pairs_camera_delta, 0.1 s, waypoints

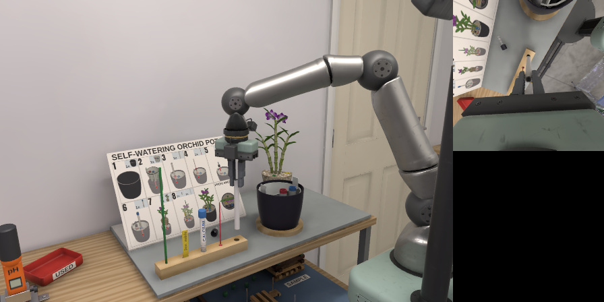R 29 86 1004, 2 97 25, 89 10 -45, 14. Base. Camera 562, -2 -97 -25

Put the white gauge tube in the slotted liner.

position x=+5 y=-31 z=-4 rotation rx=-0.1 ry=+0.1 rz=-0.1 grip=-4
